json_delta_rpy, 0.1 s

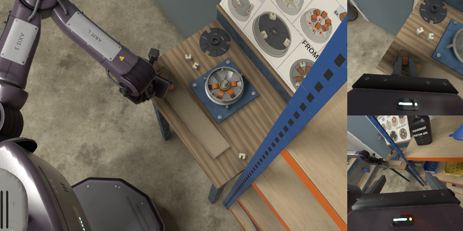R 348 -391 316, 52 69 -51, 54 -72 -43, 110. L 471 277 26, 43 29 -86, 55 -83 -1, 16. Base. Camera 332 -192 1291, 9 26 -96, 89 -46 -4

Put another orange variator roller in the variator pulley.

{"left": {"grip": 0.06}}
